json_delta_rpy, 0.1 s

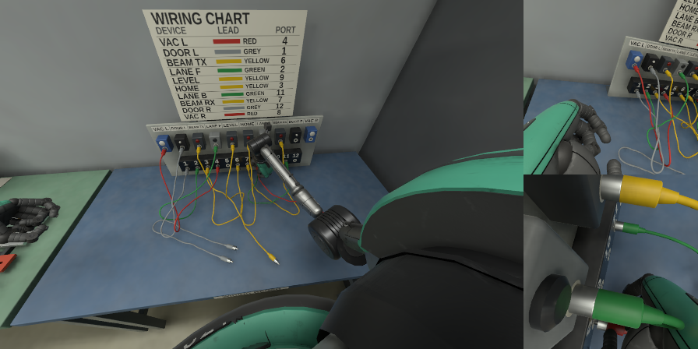R 581 -281 64, 63 27 -73, -39 -70 -60, 1, tips 16 35 106, 19 57 108, 6 45 62, -10 43 56, -22 42 51. L 480 289 224, -22 -73 -65, -97 24 5, 11, tips 18 -28 106, 17 -65 108, 6 -43 74, -10 -40 66, -21 -39 60. Base. Head -28 45. Camera 78 -37 596, 61 -33 -72, -47 -88 1

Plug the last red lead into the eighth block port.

{"right": {"position": {"x": 2.4, "y": -0.6, "z": 0.9}, "grip": 0.00}}
